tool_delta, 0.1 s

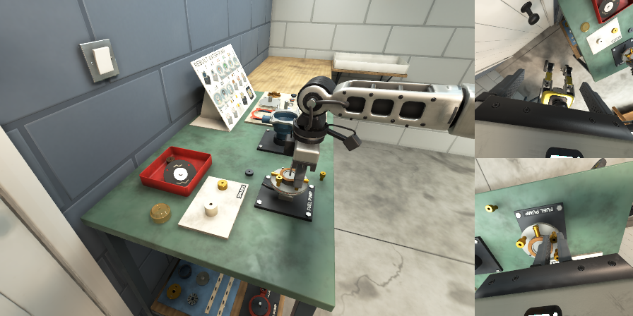R 148 358 403, 0 100 0, -27 0 -96, 14. L -267 2 163, 0 100 0, 91 0 42, 110. Base. Head -25 36. Camera 460, 0 59 81, 100 0 0

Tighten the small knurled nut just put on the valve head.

R500500500500500475510 B500500500
